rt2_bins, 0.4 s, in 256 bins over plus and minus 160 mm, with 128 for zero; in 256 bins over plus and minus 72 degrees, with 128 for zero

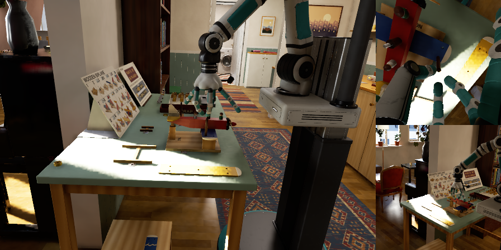R 428 137 173, -2 2 -100, 50 87 1, 22, tips 0 -19 146, 113 -36 129, 11 15 147, -11 15 146, -112 -37 129. Base. Camera 514 1087 455, -1 -94 -34, -100 0 4

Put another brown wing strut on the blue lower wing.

0 130 122 138 128 128 127 219 128 128 128 128 128 128 128 128 128 128 128 128 128 128 128 128 128 128
